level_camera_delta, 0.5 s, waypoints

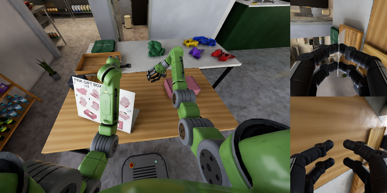R 42 534 568, -61 79 -5, -77 -61 -18, 16, tips 18 -16 147, 18 16 147, -18 16 147, -18 -16 147. L -183 362 530, -16 38 91, 7 93 -37, 0, tips 19 5 146, 18 -5 146, -18 -6 145, -18 4 145. Base. Camera 1475, 0 81 59, 100 0 0

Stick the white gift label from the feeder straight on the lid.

R501500500500500500501i500500501m500500500r500500500 L501499499500500500500t500480488i500530480m500529480r500474483 B501367499
